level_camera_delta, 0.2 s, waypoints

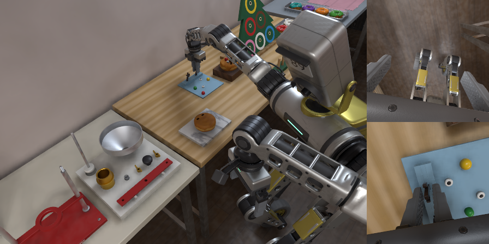R -8 852 1349, 0 100 0, 71 0 -71, 16. L 100 627 408, 0 100 0, -35 0 94, 110. Base. Camera 909, -6 67 74, 100 9 0

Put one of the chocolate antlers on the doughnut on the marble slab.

R500500500500500500486 B500500500
